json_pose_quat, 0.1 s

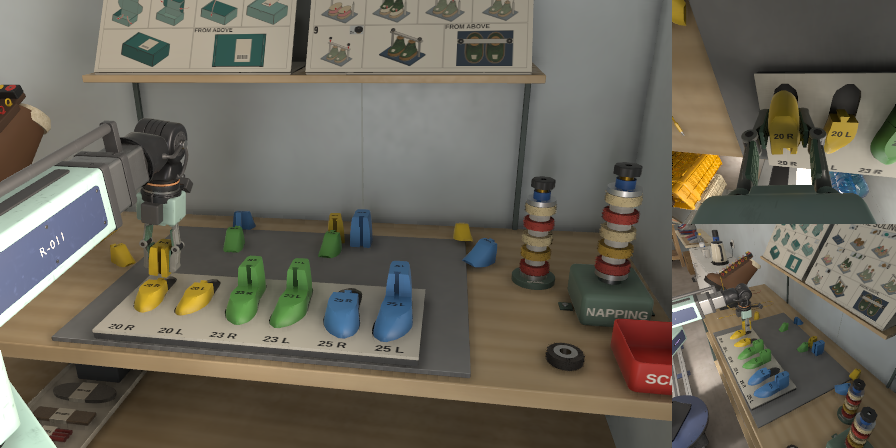R 476 312 75, -8 10 -99, 59 -80 -13, 35. Base. Camera 38 -641 532, 63 68 -37, 73 -68 -2
{"arm": {"position": [0.476, 0.312, 0.075], "rotation": [0.059, -0.947, -0.314, 0.022], "gripper": 0.035}, "base": [0.000, 0.000, 0.000]}

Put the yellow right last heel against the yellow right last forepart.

{"arm": {"position": [0.477, 0.312, 0.069], "gripper": 0.024}}
